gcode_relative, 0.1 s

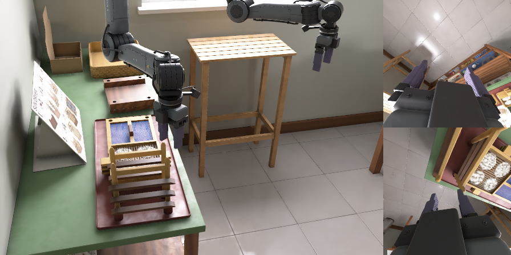R 387 -405 264, 0 0 -100, -100 8 0, 50. L 545 338 309, 0 0 -100, 0 -100 0, 94. Base. Camera 1046 -1174 947, -51 67 -53, 79 61 2

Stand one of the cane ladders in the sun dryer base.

T1 G91 G1 X-4.3 Y-11.0 Z-1.7 A0.2 B0.0 C-4.0 S50.0
